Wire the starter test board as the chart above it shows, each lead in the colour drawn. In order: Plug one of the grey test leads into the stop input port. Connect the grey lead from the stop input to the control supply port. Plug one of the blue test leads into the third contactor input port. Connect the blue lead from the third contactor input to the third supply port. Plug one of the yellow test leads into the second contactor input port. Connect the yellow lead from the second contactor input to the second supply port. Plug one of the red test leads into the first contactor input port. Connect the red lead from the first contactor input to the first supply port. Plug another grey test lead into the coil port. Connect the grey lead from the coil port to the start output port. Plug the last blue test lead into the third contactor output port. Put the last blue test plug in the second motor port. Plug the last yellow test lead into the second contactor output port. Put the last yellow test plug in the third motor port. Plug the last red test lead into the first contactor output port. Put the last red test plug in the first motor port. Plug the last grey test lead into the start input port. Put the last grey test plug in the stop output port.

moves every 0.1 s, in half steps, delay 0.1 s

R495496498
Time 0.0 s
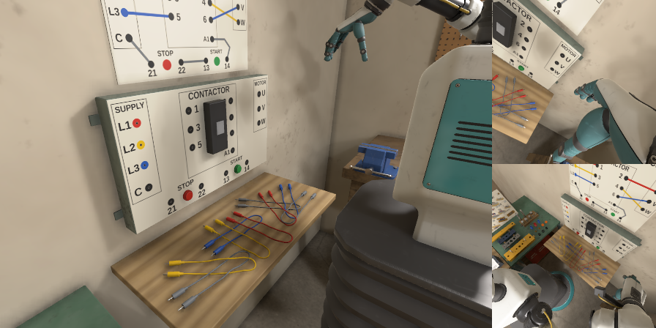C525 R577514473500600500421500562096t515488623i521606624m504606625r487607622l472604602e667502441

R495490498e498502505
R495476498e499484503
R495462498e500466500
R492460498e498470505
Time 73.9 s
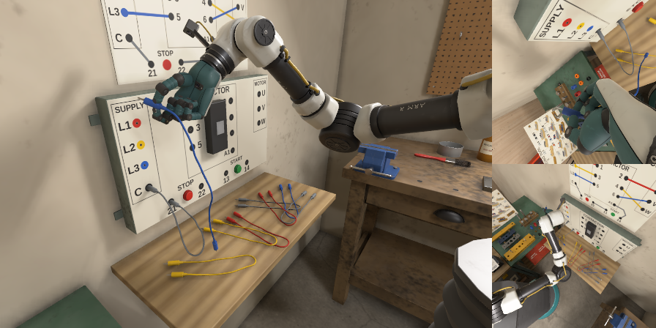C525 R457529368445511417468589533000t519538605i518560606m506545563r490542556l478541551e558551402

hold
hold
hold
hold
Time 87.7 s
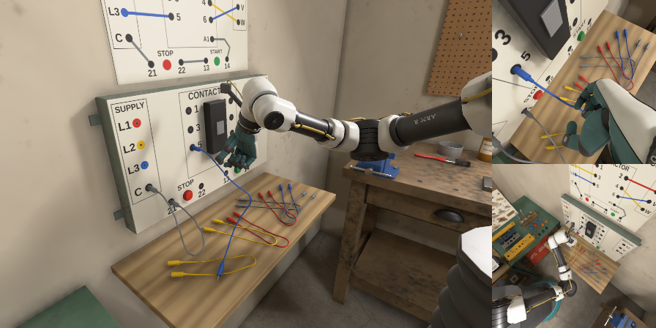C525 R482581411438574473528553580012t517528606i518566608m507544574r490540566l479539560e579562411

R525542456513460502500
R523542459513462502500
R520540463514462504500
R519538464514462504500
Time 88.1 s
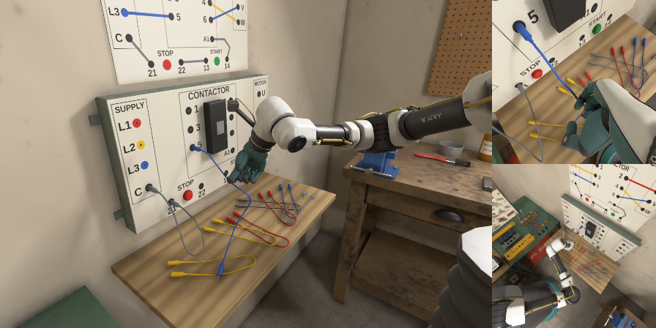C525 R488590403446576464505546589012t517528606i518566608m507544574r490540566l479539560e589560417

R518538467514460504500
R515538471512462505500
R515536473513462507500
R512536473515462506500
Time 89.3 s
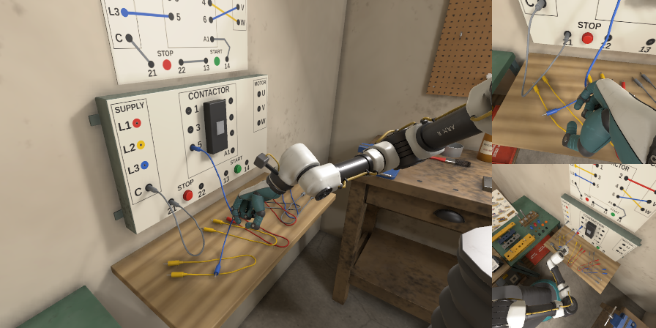C525 R496613387472585455433516572012t517528606i518566608m507544574r490540566l479539560e605569413

R507530475515464506500
R506528474516462505500
R506528474515462503500
R507526475514462504500
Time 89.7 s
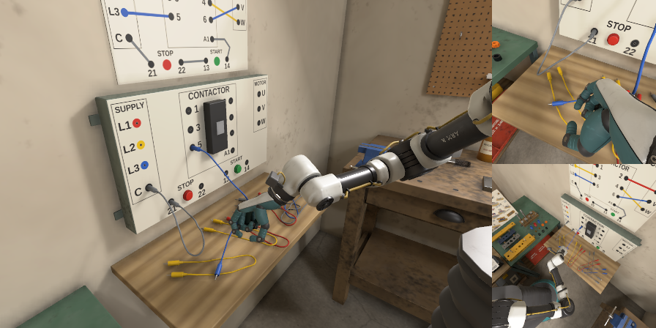C525 R497619383480589458416506554012t517528606i518566608m507544574r490540566l479539560e607575409

R509524474512462505500
R506522478511466503500
R485524490510474501500
R462524501507482501500
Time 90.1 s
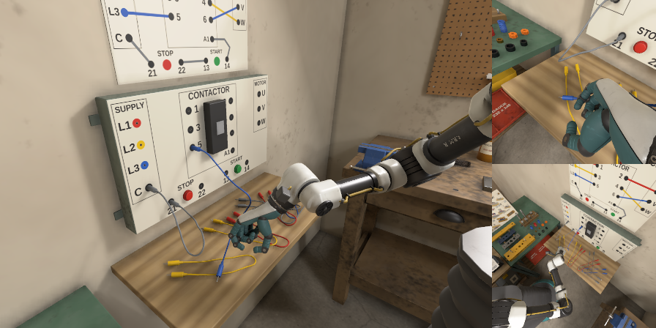C525 R499625379488592462405501532012t517528606i518566608m507544574r490540566l479539560e608578406

R440526511
R434524514
R452514509
hold
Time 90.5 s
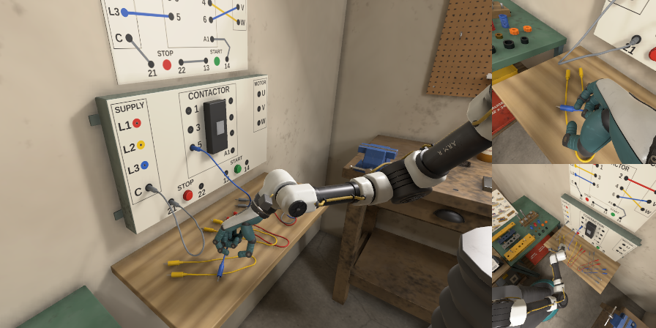C525 R488631381491592463403501526012t517528606i518566608m507544574r490540566l479539560e599585397

hold
hold
hold
hold
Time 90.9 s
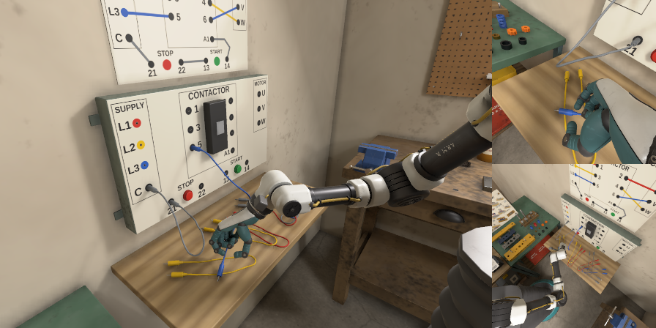C525 R487631382490592463403500526012t517528606i518566608m507544574r490540566l479539560e596586395

hold
R498500497
hold
hold
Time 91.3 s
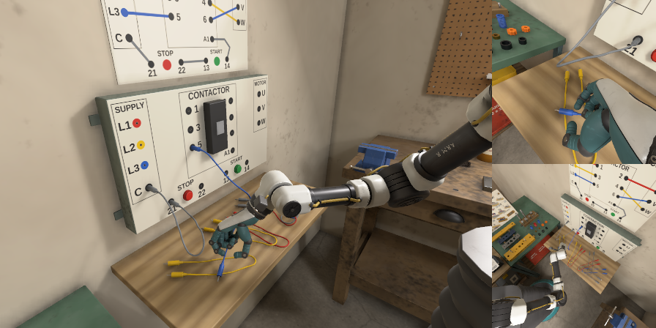C525 R486631381490592463404500526012t517528606i518566608m507544574r490540566l479539560e596586395

hold
hold
hold
R488514500500492500500
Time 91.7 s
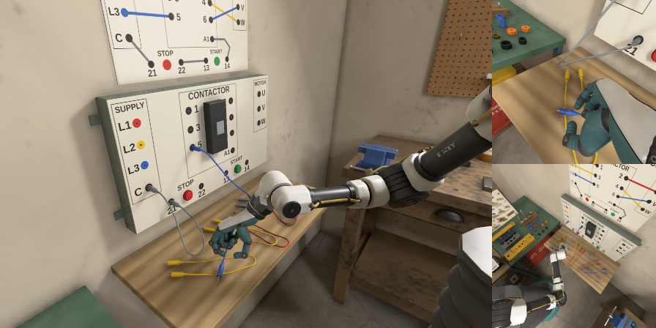C525 R486631381490592463404500526012t517528606i518566608m507544574r490540566l479539560e596586395

R477530497500486500500
R472538495500484500500
R474534494501486502500
R483528498501488502500
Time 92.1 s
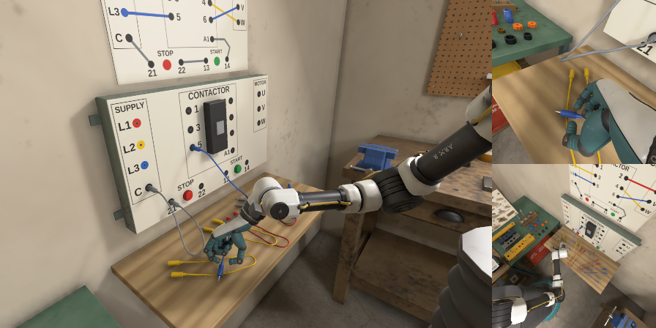C525 R482637381494592462402501518012t517528606i518566608m507544574r490540566l479539560e591588391

R493522499
R499518503500498500500
R501514502
hold
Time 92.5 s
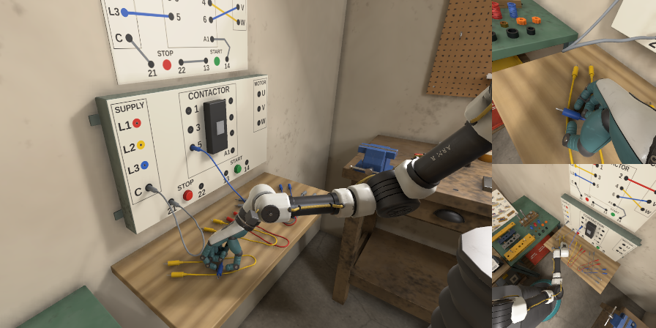C525 R480642381495592462401500513012t517528606i518566608m507544574r490540566l479539560e587589388

hold
hold
Rt500505500i500495500
hold
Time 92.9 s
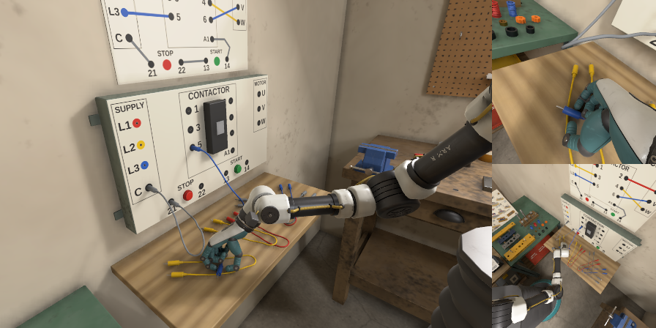C525 R481643382495592462401500514012t517528606i518566608m507544574r490540566l479539560e587589388

Ri500495500
Ri500495500
Rt500501500i501495500
Rt500502500i501495500
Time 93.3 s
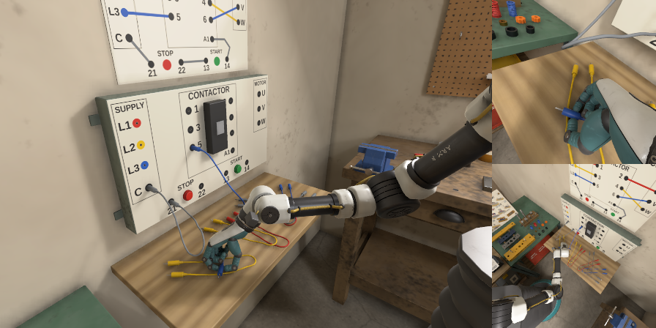C525 R481643382495592462401500514004t517533606i518559608m507544574r490540566l479539560e587589388

Rt501501499i501497498
Rt501508496i501491495m500500498r500500497l500500498
Rt502514492i503486491m500500497l501500497
Rt502516492i503485491m500500497r500500497
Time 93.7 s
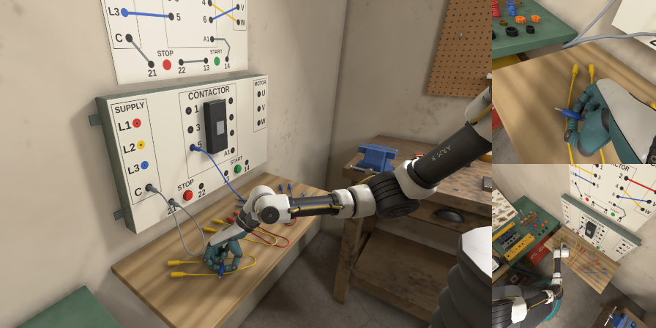C525 R481643382495592462401500514001t518534606i519556607m507544573r490540565l478539558e587589388

Rm500500497r500500497l501501497
Rm500500497r500500497
Rm500500497r500500497l500500498
Rm500500497r500501497l500500498
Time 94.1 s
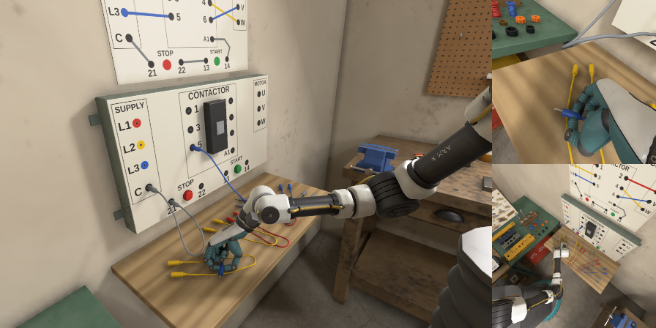C525 R481643382495592462401500514000t518535606i519556607m507544569r490540561l479540555e587589388

hold
Rm500500497r500501497l500501498
R500496500
R500486504m500500497r500501498l500501498
R501472511
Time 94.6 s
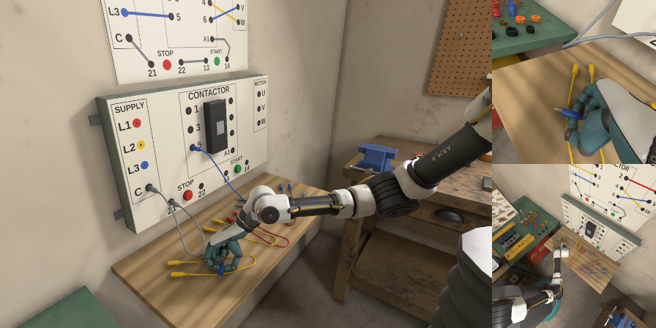C525 R481643382495592462401500514000t518535606i519556607m507544565r490541557l478541552e587589388

R505454520
R506440527500502500500t502515492m500501499r500502499
R512428530496510498500
R518420527493520495500
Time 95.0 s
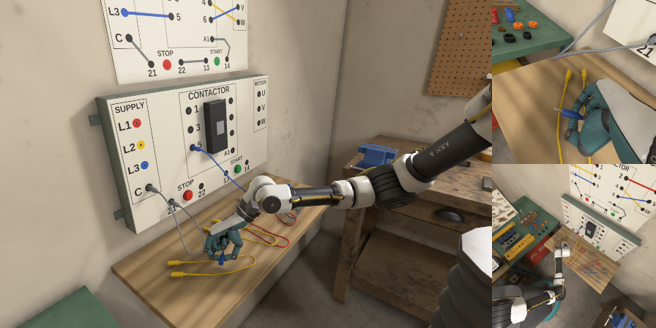C525 R481635386494592462401500514000t518535606i519556607m507544563r490542556l478541551e588585394

R519412517489528493500
R515404503486532492500
R509402488483534491500
R503398477483534494500
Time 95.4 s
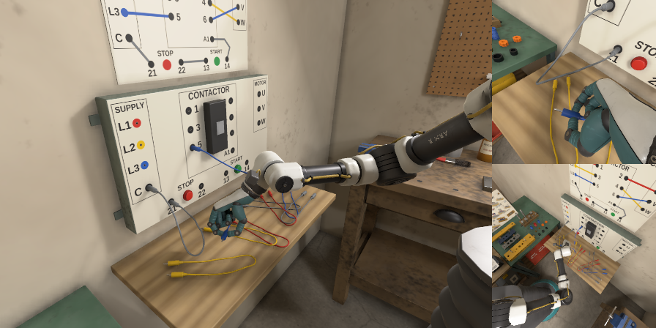C525 R484619389491590457405506531001t518535606i519556607m507545563r490543556l478541551e593575407

R500396468483536494500
R497394463483536494500
R494394462484536495500
R494394462482534496500
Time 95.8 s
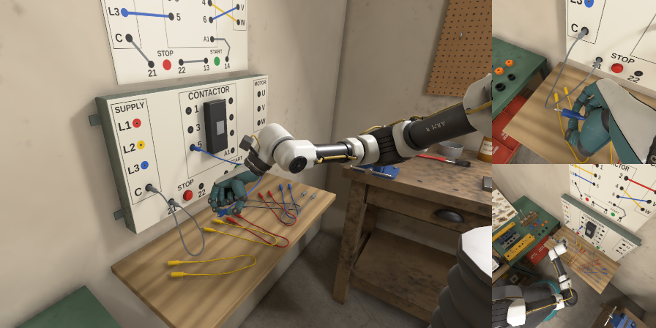C525 R484598384483585450416514552001t517535606i519556607m507545563r490543556l478541551e592566413

R497396463482534496500
R501402461482534496500
R503412461482534496500
R501428465481532495500
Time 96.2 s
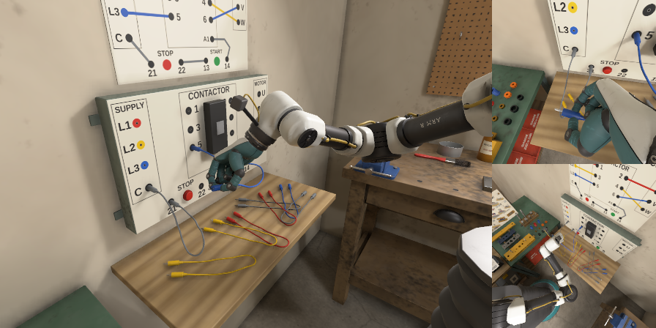C525 R483578377472579445431523569001t517535605i519556607m507545563r490543556l478541551e585565412

R490458483481532495500
R477486497481534495500
R469504511483536494500
R467508514483536494500
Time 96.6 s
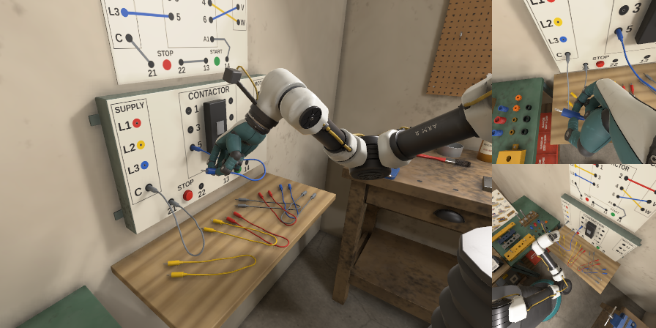C525 R481568373461572443450535579001t517535605i519556607m507545563r490543556l478541551e575572402

R467508514483534494500
R468508513484534495500
R470506512485536494500
R470506512485536494500
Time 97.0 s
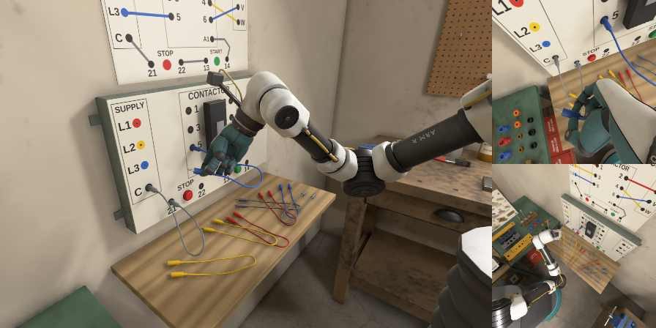C525 R474570377451567445471547583001t517535605i519556607m507545563r490543556l478541551e568577392

R469506511483534494500
R467508512483534494500
R470506512483536494500
R470506512485536494500
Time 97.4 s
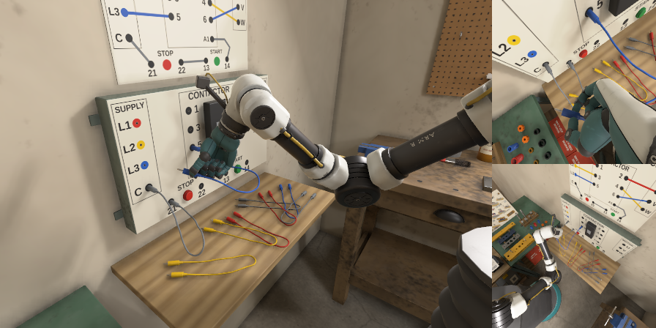C525 R467572380441563450494558581001t517535605i519556607m507545563r490543556l478541551e561578383

R470504512485534494500
R470504512484534495500
R470504512483536494500
R470506512483536494500
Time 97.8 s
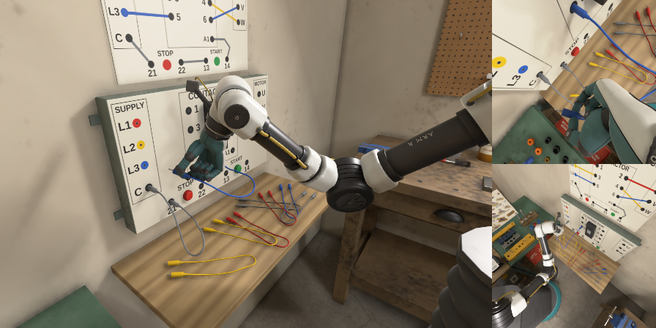C525 R460574383432561458515567573001t517535605i519556607m507545563r490543556l478541551e554575377

R468504513483536494500
R467504512484536495500
R470504512485534494500
R469504515486530496500
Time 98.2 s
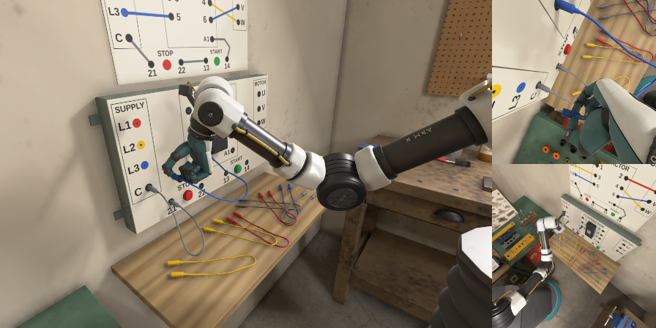C525 R453575386426559469535574558001t517535605i519556607m507545563r490543556l478541551e547570372

R464500522491520496500
R461498529495510498500
R474496519
R491496508
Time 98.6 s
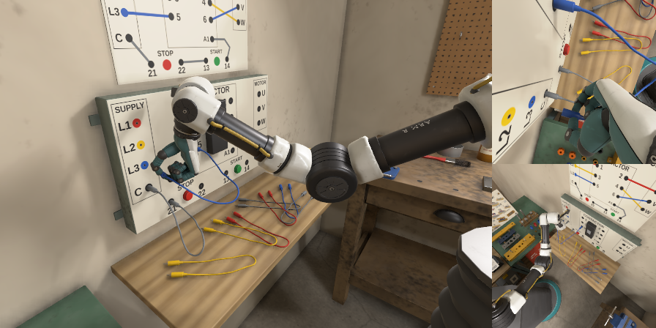C525 R445577391424560475545576546001t517535605i519556607m507545563r490543556l478541551e541563369

hold
hold
hold
hold
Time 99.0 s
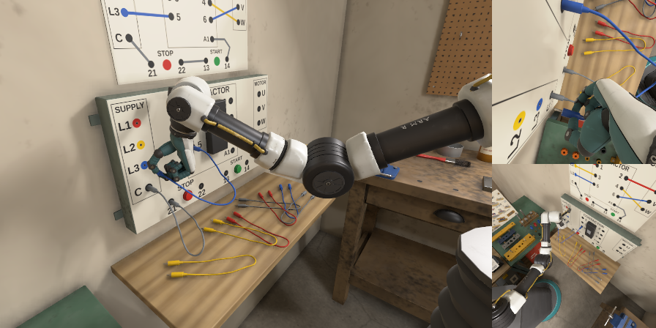C525 R443576392423559475545577546001t517535605i519556607m507545563r490543556l478541551e540561369

R504496500
hold
hold
hold
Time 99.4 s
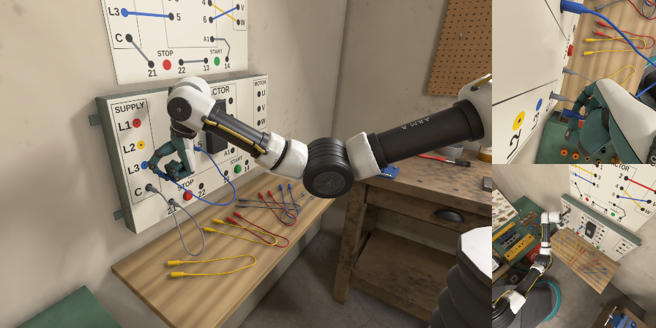C525 R444577392423559476545577546001t517535605i519556607m507545563r490543556l478541551e540561369

R492496507501502502500
R480496514
R475496517500502500500
R480496514
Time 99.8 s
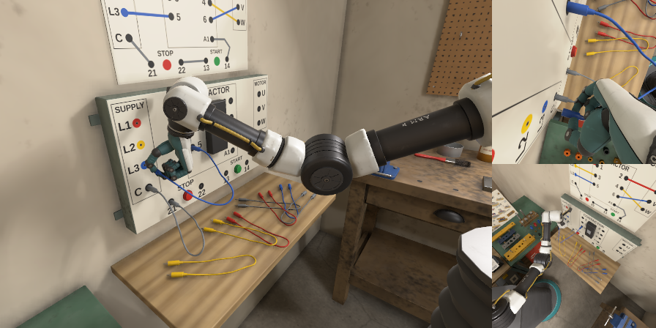C525 R441577394423559476545577546001t517535605i519556607m507545563r490543556l478541551e538559369

R487496510
R494496506
R499494503
hold
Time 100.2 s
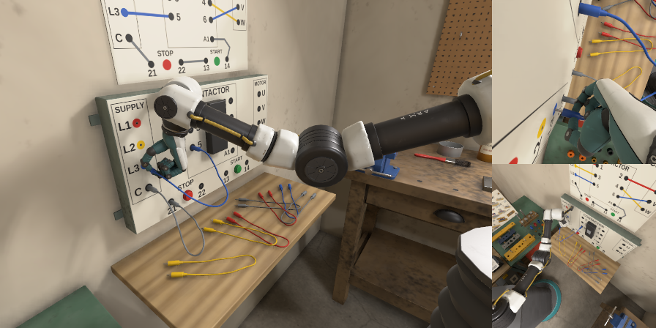C525 R438577396423559476545577546001t517535605i519556607m507545563r490543556l478541551e536554368

hold
hold
hold
hold
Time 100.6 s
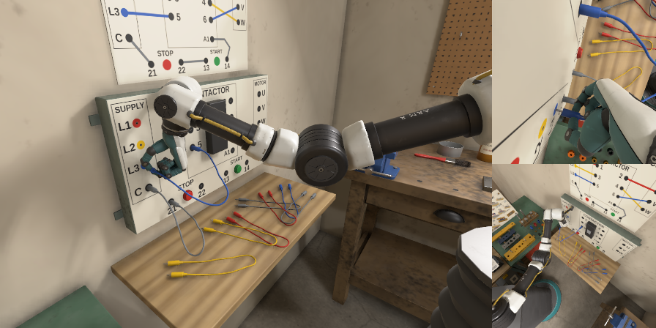C525 R438577397423559477545577546001t517535605i519556607m507545563r490543556l478541551e535554368

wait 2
R504492502
R505488504
R501488506
R497490506
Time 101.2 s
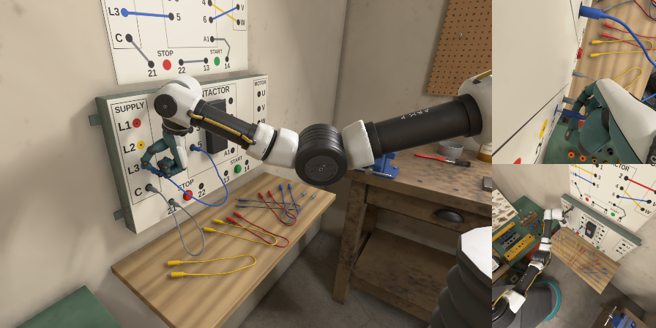C525 R438576397423559477545577546001t517535605i519556608m507545563r490543556l478541551e535554369

R493492508
R492492509
hold
hold
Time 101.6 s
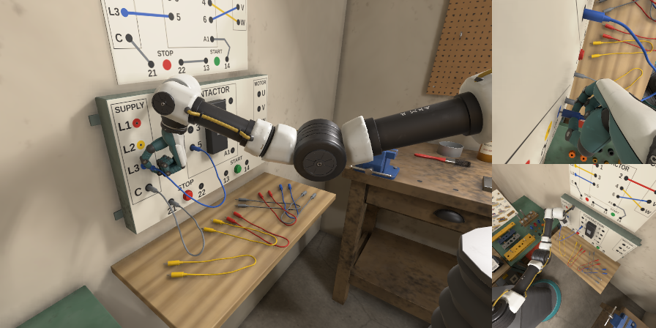C525 R437576398423560476545577545000t517535605i519556608m507545563r490543556l478541551e534551369

hold
R500492500t503513493i502487492m500500501r499500501
R502492499t502507497i501494496m500499505r500499502l500499501
R503492498t501499500i499503499m500498508r500499505l501498505
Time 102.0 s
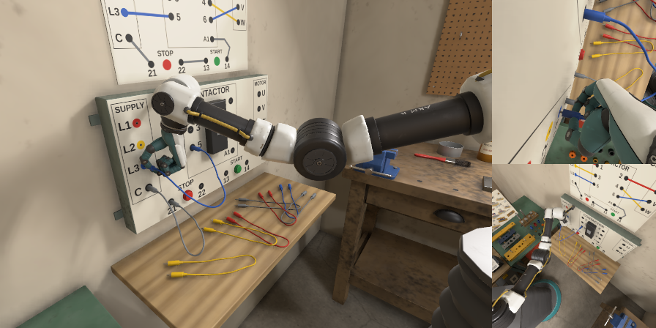C525 R437576398423559476545577545001t517535605i519556608m507545563r490543556l478541551e534551369

R507494496t501497501i499505500m500500506r500498505l501498508
R514496488t501496501i499505500m500500506r500499504
R520500479m499500505
R516498479t500499500r500500502
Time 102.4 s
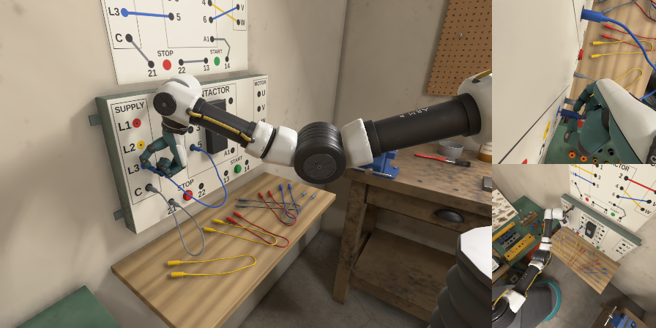C525 R438576397423559477545577546006t517532606i518562608m507543572r490541562l479539559e535553369

Ri500499500m500500501r500500502l500500501
R502496496t500501500i500499500r500500502
Rt500505500i500495500r500499503
Rr500499502
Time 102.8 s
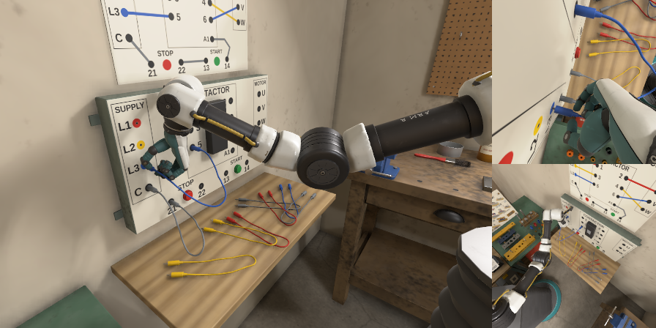C525 R439576396423559477545577546006t518532606i518562608m506543574r490541564l478539560e536556369

Ri501495500
Ri501495500
Rt500501500i501495500
Rt500498500i500499500
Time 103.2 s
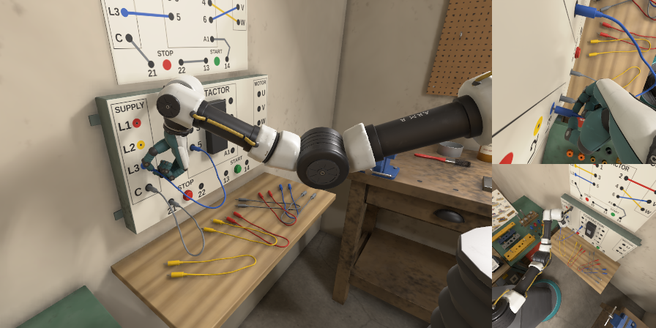C525 R439576396423559477545577546000t517536607i519557608m506543574r490540566l479539560e536556369

Rt501502498i501496498m500500499r500500499l500500499
Rt501507496i501492495m500500497r500500497l501500497
Rt501509495i501490494
R498496501t501509496m500500497r500500497l501501497
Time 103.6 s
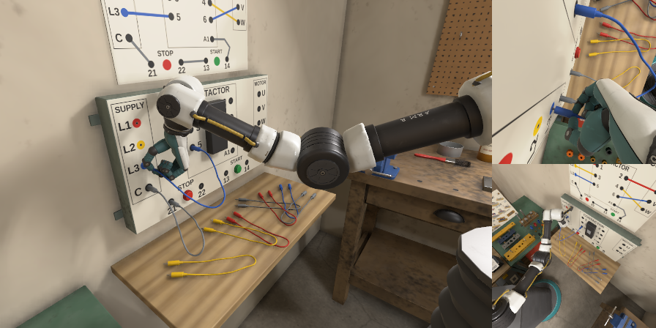C525 R439576396423559477545577546000t517536606i519554607m507543572r490540564l479539558e536556369

R494496506t501505498i501495498m500500497r500500497l501500497
R491494508t501506498m500500497l500500498
R488494511t501507497i501494497m500500497r500500497l500500498
R485496513t502508496i502492496m500500497l500500498
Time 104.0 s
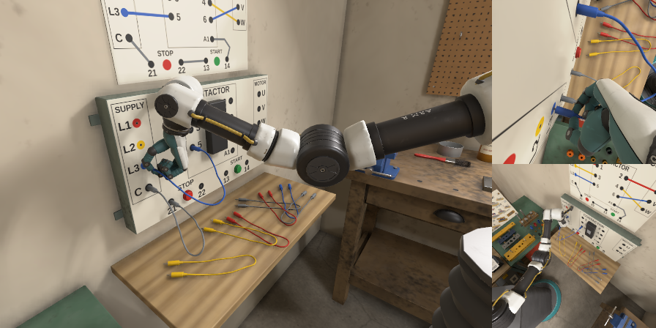C525 R438576396423559476545577545000t517537606i519554607m507543568r490540561l479539555e536554368

R483496514t502509496i502490495m500500497r500501497l500501498
R487496510t503510495i502489494m500500497l500501498
Rt503511495i501488494m500501498
Rm500501498r499501499l500501499
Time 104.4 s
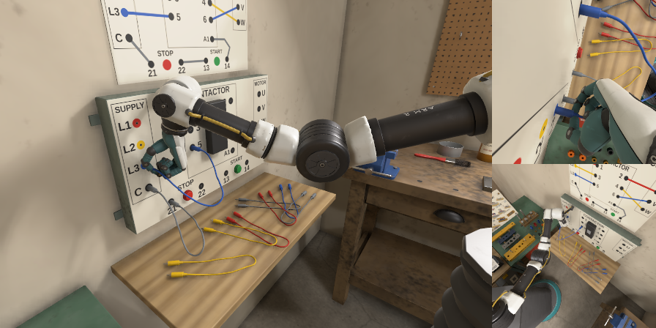C525 R438576397423559477546577545000t516538605i519554607m507543564r490541557l479540552e534552368

R489494509l500501499
Rm500501499r500501499
R491494508t503509495i502491495m500501500r500501500
R495494503t502502499i500498498m500500502r500500503l500500502
R498494501t502495502i499507501m500499509r500498508l501497505
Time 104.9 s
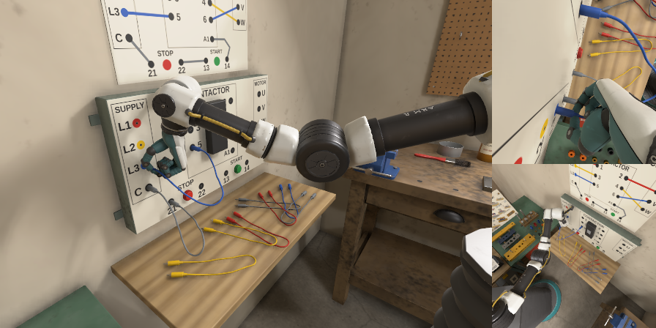C525 R438576397423559477545577545000t516538605i519555607m507545563r490542557l478542551e534552368

R503496498t501491503i498510501m500500508l500498504
R512492498t502490504i499509502m500499507r500500504
R523484496t501493502r500500502l500500502
R539472496t500499499i500501500m499499503r500500502
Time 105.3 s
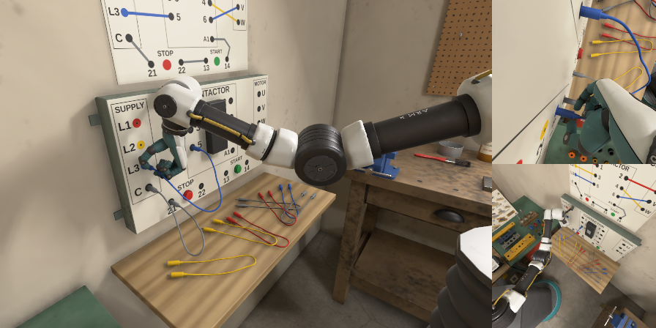C525 R438576397423559477545577545009t517530608i518564608m507544572r490540564l478539556e535554369

R560464489
R570460474503498501500l501500502
R566456458503496501500t500500499
R540464433507488501500
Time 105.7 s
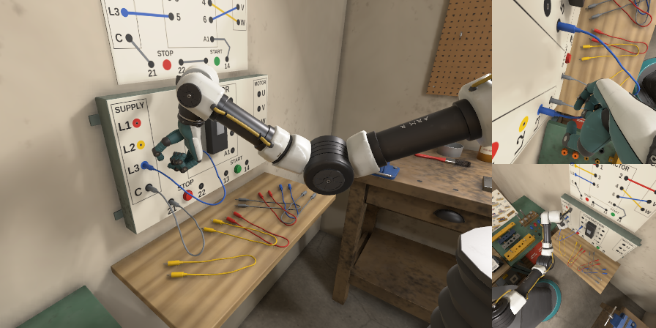C525 R449569394423559477544576547011t517529607i518565608m506543574r490540566l479539558e541562373

R510484407515476503500l500500501
R487508392522470502500
R478530393527470499500
R478548404529474495500
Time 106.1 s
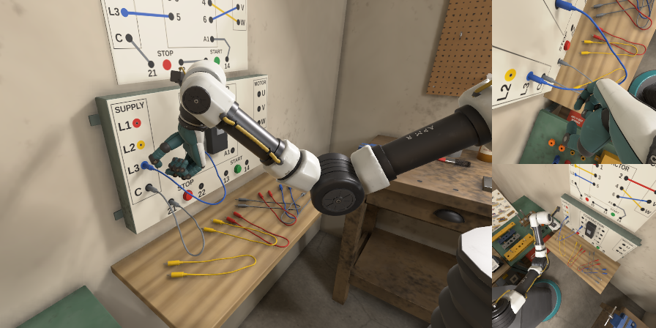C525 R451568376426561472535571561011t517528606i518565608m506543574r490540566l479539559e542567363

R482568420532476491500
R488582442533478488500
R492596458534480487500
R498602476535480489500
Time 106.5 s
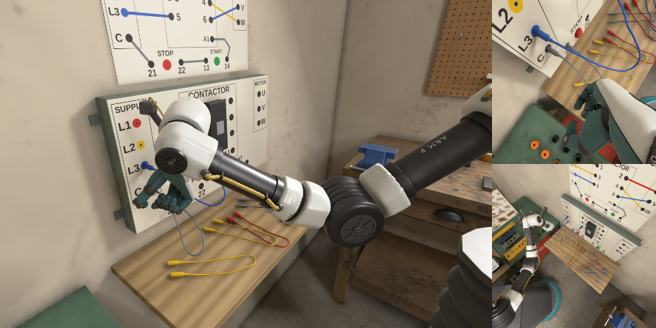C525 R447583362435572475528553580011t517528606i518565608m506543574r490540566l479539559e543571346

R504606491534480490500
R510608506534480490500
R517606518533480493500
R525604532533478493500
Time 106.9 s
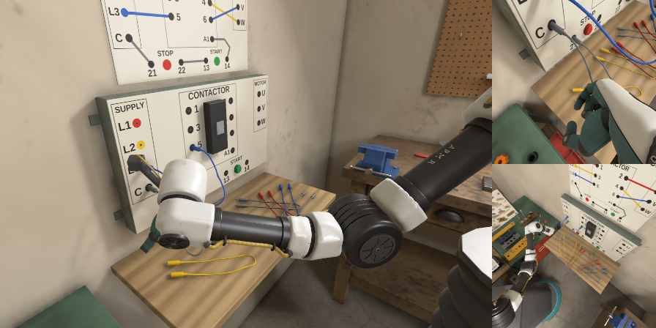C525 R448603361443581483520533592011t518528606i518565608m506543574r490540566l479539559e548577340

R532598544532476496500
R537592553532476496500
R541584560533476497500
R535558549525480500500
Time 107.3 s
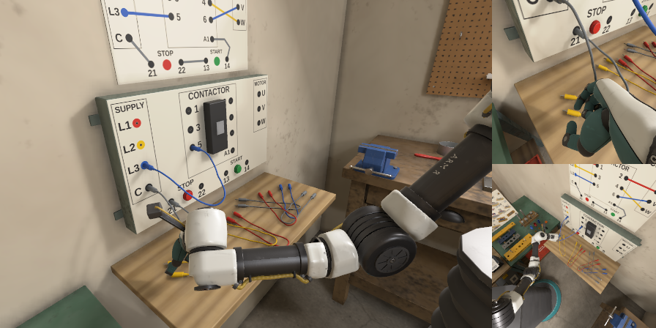C525 R454626371450586494503508600011t518528606i518565608m506543574r490540566l479539559e557586344

R522530527
hold
hold
hold
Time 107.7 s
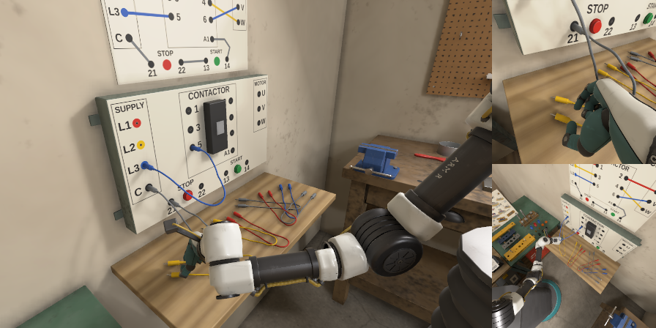C525 R458632376450586498496500600011t518528606i518565608m506543574r490540566l479539559e563590348

R502496499502500499500
R497508502502502499500
R486528503500504500500
R480540505500506500500
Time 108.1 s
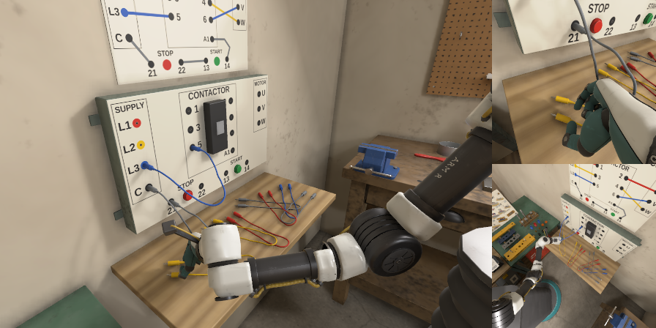C525 R457634377450587499497499600011t518528606i518565608m506543574r490540566l479539559e563590347

R481538504500506500500
R490530503
R500524500
R504516500
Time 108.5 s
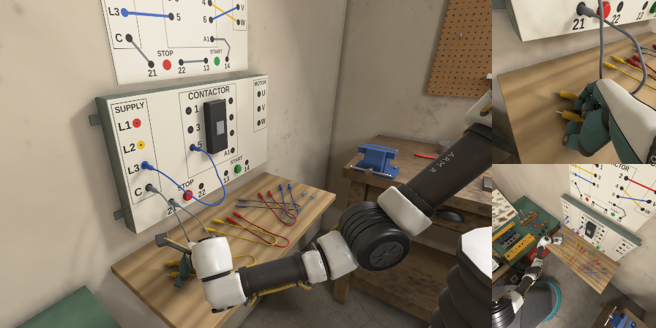C525 R453642378451587500500500600011t518528606i518565608m506543574r490540566l479539559e556585346

R503504498
Ri500501500
hold
Rt500505500i500495500
